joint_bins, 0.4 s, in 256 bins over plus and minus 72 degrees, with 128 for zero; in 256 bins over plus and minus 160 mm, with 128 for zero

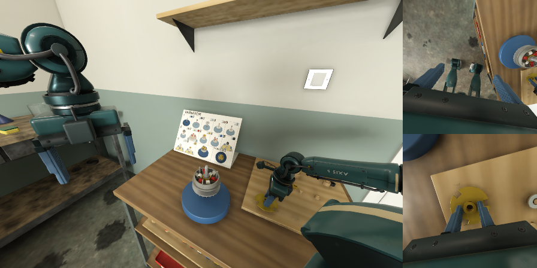R joints 81 104 -101 114 -91 61 -22, 311 -480 31, 16 11 -98, 52 -86 -1, 34. L joints 122 17 -93 87 -59 98 -108, 416 24 332, 0 0 -100, 0 -100 0, 110. Torso joints 314. Base. Head -30 25. Camera 109 -46 515, 79 -45 -42, -50 -87 0

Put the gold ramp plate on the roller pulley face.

128 128 128 128 128 128 128 32 128 128 128 128 128 128 128 255 128 128 128 128 128 128
